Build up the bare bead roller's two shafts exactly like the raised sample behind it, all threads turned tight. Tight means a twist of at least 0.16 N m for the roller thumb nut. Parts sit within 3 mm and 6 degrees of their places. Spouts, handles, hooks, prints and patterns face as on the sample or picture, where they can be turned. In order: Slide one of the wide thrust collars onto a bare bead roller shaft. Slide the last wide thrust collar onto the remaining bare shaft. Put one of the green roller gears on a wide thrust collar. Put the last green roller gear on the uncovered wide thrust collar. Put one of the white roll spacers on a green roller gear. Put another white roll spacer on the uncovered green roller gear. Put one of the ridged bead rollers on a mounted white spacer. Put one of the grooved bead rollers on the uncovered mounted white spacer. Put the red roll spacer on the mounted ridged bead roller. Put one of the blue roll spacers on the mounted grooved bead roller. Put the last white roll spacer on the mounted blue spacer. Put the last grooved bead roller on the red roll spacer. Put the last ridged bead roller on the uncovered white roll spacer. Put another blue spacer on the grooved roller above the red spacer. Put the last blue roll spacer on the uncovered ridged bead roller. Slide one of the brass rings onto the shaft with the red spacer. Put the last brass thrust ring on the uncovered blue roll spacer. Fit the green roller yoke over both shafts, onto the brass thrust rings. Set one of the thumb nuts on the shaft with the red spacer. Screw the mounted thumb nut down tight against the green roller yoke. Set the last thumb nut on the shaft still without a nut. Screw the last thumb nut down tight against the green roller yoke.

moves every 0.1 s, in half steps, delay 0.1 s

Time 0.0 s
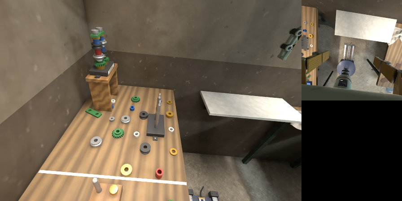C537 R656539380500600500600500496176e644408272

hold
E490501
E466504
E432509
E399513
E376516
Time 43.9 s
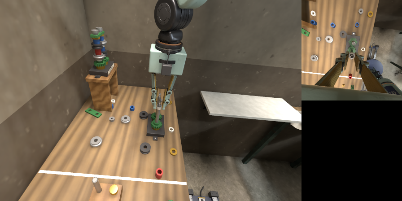C537 R519598367500600500600500495025e571427310

R500584500
R500572500
R501548498
R500528500502498501516
R500512500
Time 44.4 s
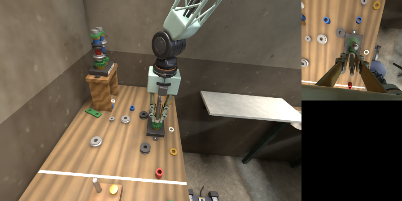C537 R519616367500600500600500495025e564435318

R500504500500500500500
hold
R500500500
hold
hold
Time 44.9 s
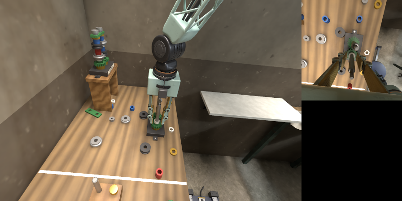C537 R519617367500600500600500495041e564435318

hold
R500480500
R500458500
R500424500
R500404500
R500390500
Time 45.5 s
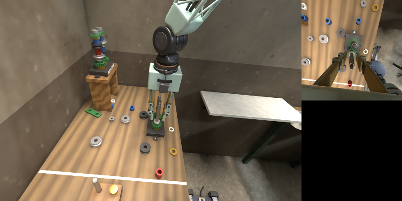C537 R519606367500600500600500495041e571427311

R502390501
R504392500498496499500
R513398501498492499505
R534434501498480499500
R551474504498468499500
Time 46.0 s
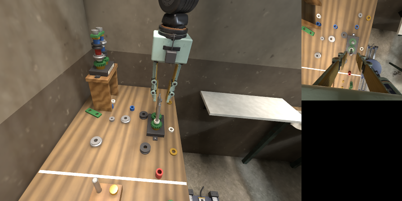C537 R521577367499600501600501500041e583416299

R554506506498462499500
R549518503499460497500
R538528502499460497500
R534532501501460498500
R529538503501462498500
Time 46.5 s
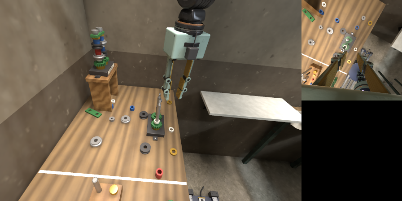C537 R534580368499600500594501535046e588415301

R522542501501462498500
R518548501501462498500
R515550502501462498500
R512554500501462498500
R507558500500462500500
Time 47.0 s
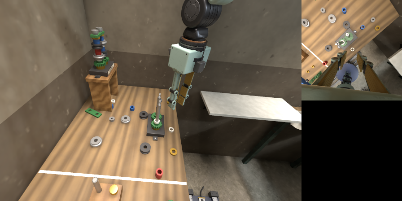C537 R539593369500600500575500566046e585420308

R504560500500462500500
R504560500500462500500
R503564499502462501500
R500564500502462501500
R500564500502462501500
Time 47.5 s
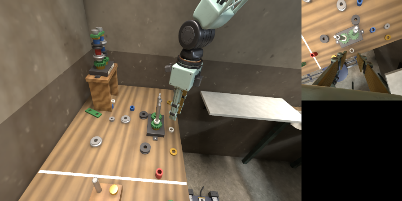C537 R540609368500600500547500588046e578427318

R500562500500462500500
R501548498500470500500
R500530500502482501500
R500514500502492501500
hold
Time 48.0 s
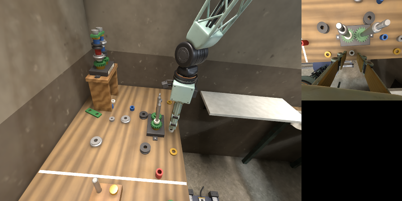C537 R540622368500600500522500597046e574434324

hold
hold
R500522500
R500544500
R497554501
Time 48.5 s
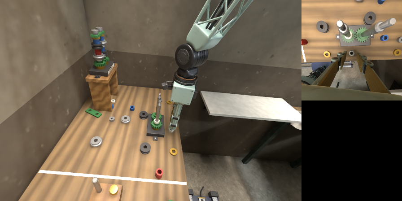C537 R540625368500600500522500598046e572436327

R501544498
R500526500
hold
hold
R500498500502500501468
